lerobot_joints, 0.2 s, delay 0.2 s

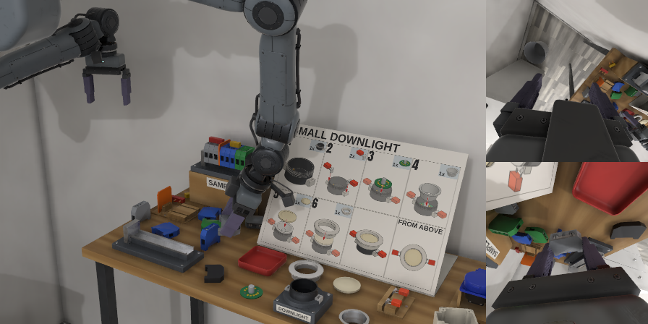R joints -42 81 -23 95 -19 18 -17, 179 -453 74, 14 48 -87, -95 -16 -25, 55. L joints 24 -11 -40 87 19 -114 24, 460 -55 268, 0 0 -100, 0 -100 0, 94. Torso joints 613. Base. Camera -1054 -744 707, 91 19 -36, 20 -98 0
{"right_j1.pos": -41.6, "right_j2.pos": 81.0, "right_j3.pos": -23.2, "right_j4.pos": 95.2, "right_j5.pos": -18.5, "right_j6.pos": 17.9, "right_j7.pos": -16.6, "right_grip.pos": 59, "left_j1.pos": 24.0, "left_j2.pos": -11.0, "left_j3.pos": -40.4, "left_j4.pos": 87.5, "left_j5.pos": 19.0, "left_j6.pos": -113.9, "left_j7.pos": 23.6, "left_grip.pos": 100, "t1.pos": 612.9, "forward.pos": 0.0, "left.pos": 0.0, "turn_left.pos": 0.0}

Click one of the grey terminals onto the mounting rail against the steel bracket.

{"right_j1.pos": -50.0, "right_j2.pos": 87.9, "right_j3.pos": -27.3, "right_j4.pos": 104.2, "right_j5.pos": 2.5, "right_j6.pos": 21.5, "right_j7.pos": -51.8, "right_grip.pos": 48, "left_j1.pos": 24.1, "left_j2.pos": -11.0, "left_j3.pos": -40.4, "left_j4.pos": 87.5, "left_j5.pos": 19.0, "left_j6.pos": -113.9, "left_j7.pos": 23.6, "left_grip.pos": 100, "t1.pos": 612.8, "forward.pos": -0.1, "left.pos": 0.2, "turn_left.pos": 0.0}
